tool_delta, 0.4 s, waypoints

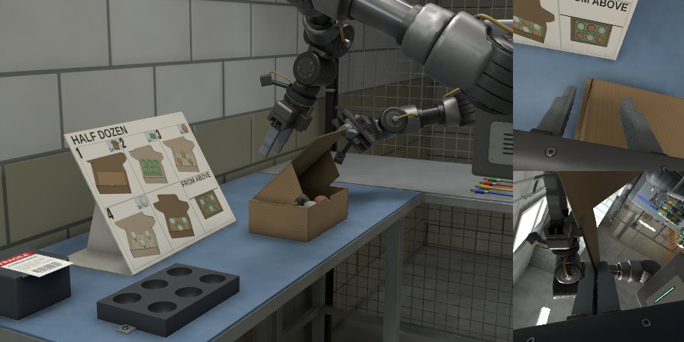R 213 234 1604, -36 -15 -92, 63 69 -36, 2. L 33 257 1491, -44 86 25, 49 0 87, 52. Base. Camera 1308, 0 20 98, 100 0 0

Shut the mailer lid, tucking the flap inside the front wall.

R501500499500500500498 L512571566500482501558 B500500500
